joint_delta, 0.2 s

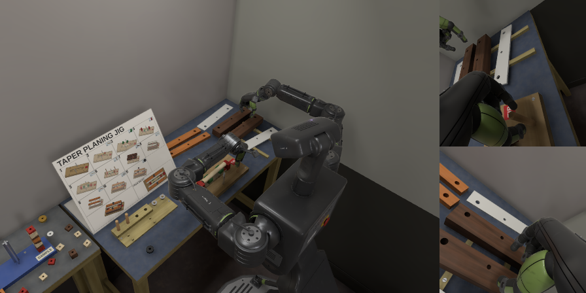R joints 82 71 -80 80 80 -56 11, 560 -479 136, 1 0 -100, 100 -1 1, 27, tips 15 18 124, 15 76 125, 7 43 74, -10 40 66, -21 39 60. L joints 85 -4 -93 85 74 -50 18, 396 -223 91, 1 0 -100, -26 97 -1, 13, tips 15 -26 124, 16 -65 125, 6 -44 64, -10 -42 57, -22 -41 52. Torso joints 434. Base. Camera -189 710 1204, 44 -58 -68, -75 -65 7

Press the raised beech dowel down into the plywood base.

R500500500500500500500499t500499500i500500500l500500500 L500500500500500500500504t500502500i499496500m500501507r500502506l501501506 B500500500
